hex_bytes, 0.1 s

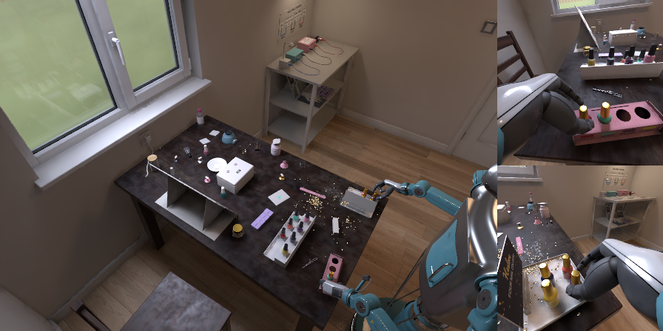R 685 1239 1024, -63 77 -10, -15 0 99, 21, tips 15 22 124, 16 72 125, 6 44 74. L 343 1240 541, 11 82 56, 98 1 -21, 21, tips 15 -22 124, 15 -72 126, 7 -43 71. Base. Camera 2058, 0 71 71, 100 0 0

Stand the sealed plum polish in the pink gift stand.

800800800800800800C6A800800800800800800800800800800800800800800800C61800800800800800800800800800800800800
